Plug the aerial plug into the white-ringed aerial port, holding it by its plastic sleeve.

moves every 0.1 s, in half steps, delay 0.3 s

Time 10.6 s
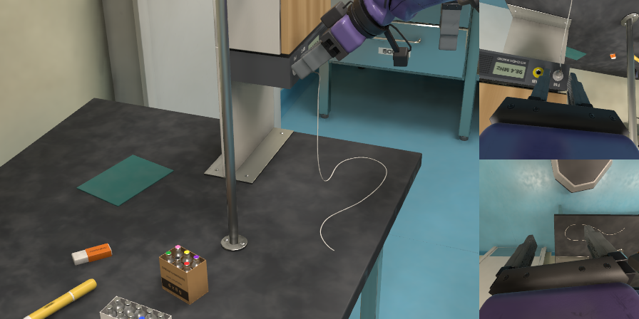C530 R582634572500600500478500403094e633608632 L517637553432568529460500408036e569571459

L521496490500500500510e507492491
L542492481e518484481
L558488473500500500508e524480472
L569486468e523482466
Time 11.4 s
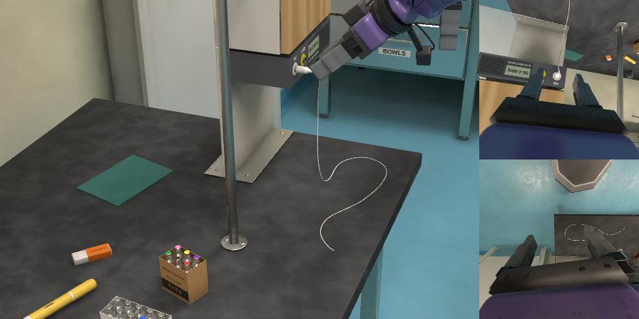C530 R582634572500600500478500403094e633608632 L527634549432567530460500408058e573568455

L508496497500500500503e494502496
hold
hold
hold
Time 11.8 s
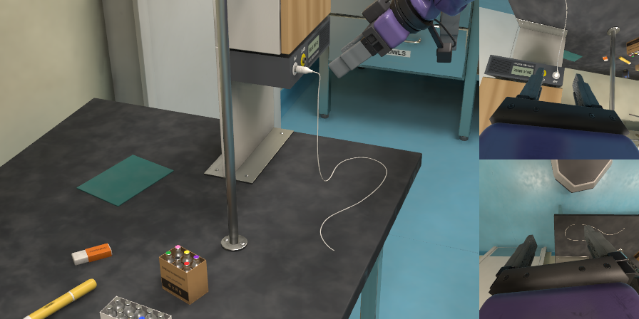C530 R582634572500600500478500403094e633608632 L533632546432567530460500408058e572567451

hold
hold
hold
hold
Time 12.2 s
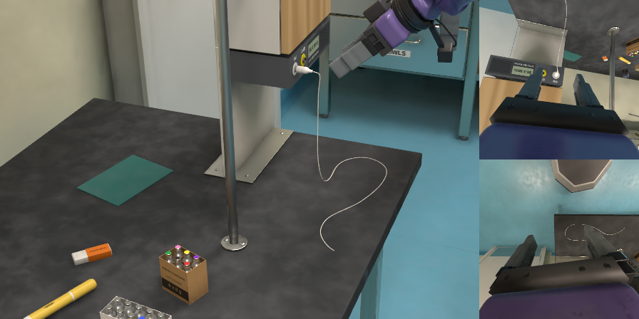C530 R582634572500600500478500403094e633608632 L533632546432567530460500408061e572568450

hold
hold
hold
hold
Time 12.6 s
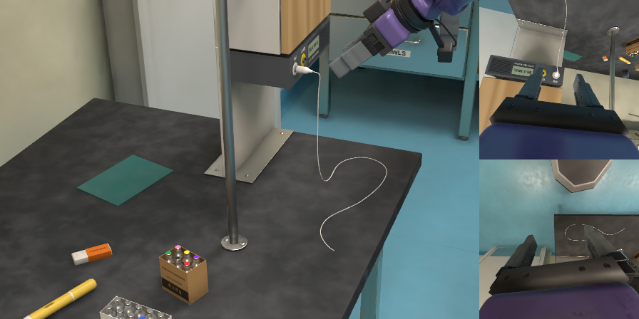C530 R582634572500600500478500403094e633608632 L533632546432567530460500408061e572568450

done
